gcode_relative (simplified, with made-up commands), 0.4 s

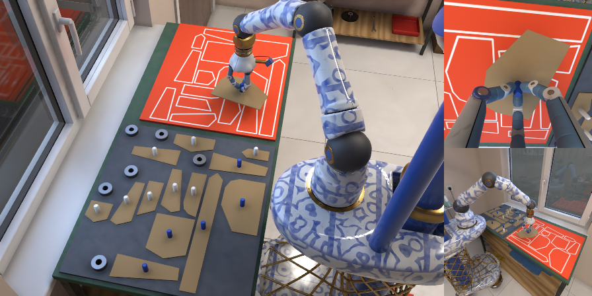R 402 -412 93, 0 2 -100, 42 91 2, 9, tips 0 -13 146, 11 6 146, -11 6 146. Base. Camera 220 767 1233, 13 -61 -78, -98 -21 0

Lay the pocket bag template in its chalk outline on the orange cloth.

G91 G1 X12.9 Y-93.9 Z-1.0 A-0.2 B0.1 C11.1 S0.0
